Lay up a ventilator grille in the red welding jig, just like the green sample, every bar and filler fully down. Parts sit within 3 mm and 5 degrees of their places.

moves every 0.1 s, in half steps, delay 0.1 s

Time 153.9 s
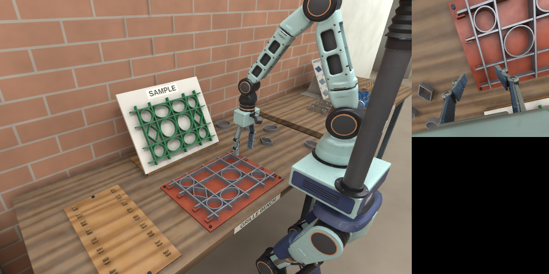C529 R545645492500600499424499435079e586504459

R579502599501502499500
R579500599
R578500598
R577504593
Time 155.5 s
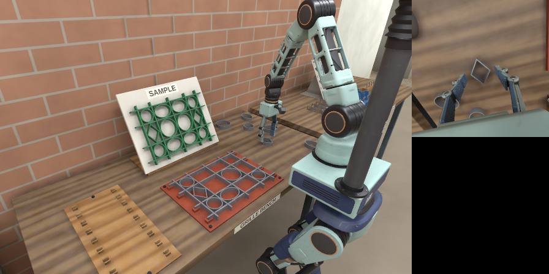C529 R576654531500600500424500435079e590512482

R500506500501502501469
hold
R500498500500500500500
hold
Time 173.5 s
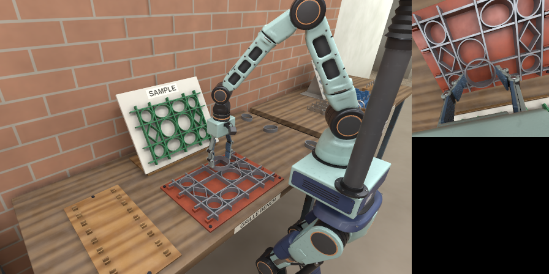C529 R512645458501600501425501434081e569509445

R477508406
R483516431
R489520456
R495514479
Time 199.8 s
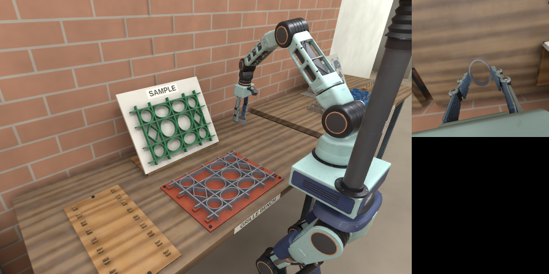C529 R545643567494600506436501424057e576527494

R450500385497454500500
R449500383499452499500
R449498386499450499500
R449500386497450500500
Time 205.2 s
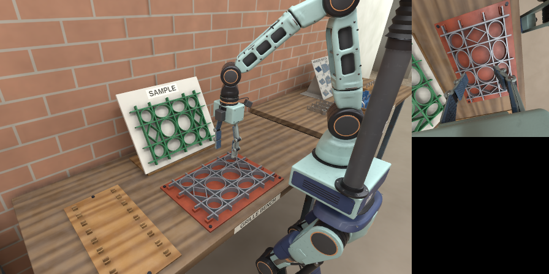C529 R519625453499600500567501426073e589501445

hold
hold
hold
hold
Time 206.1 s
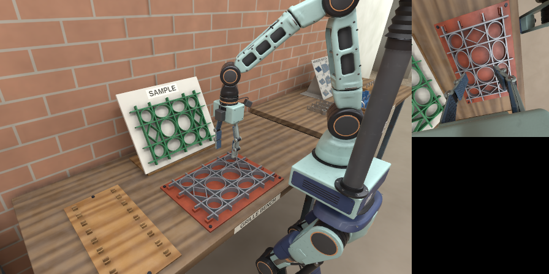C529 R519625453500600500567500426073e588501446

done
